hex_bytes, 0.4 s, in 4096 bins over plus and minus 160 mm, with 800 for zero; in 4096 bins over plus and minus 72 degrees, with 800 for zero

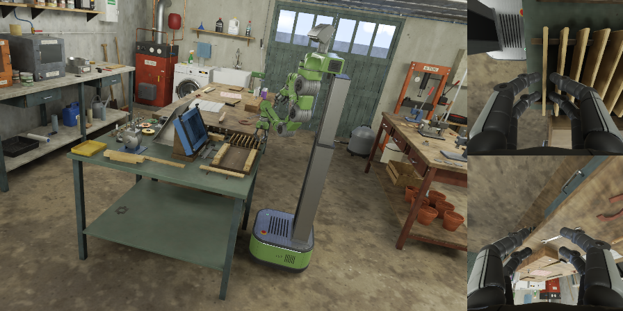R 480 579 2634, -20 91 38, -89 0 -47, 48, tips 18 -32 147, 18 32 146, -18 32 146, -18 -32 146. L 306 777 2182, 0 100 0, -98 0 22, 13, tips 18 14 146, 18 -14 147, -18 -15 146, -18 14 147. Base. Camera 833, 6 39 92, 99 -14 0

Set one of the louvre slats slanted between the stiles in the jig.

8008008008008008009D58008008008008008008008008008008008008037E78AF800800800E50800800800800800800800800800800800800800800800
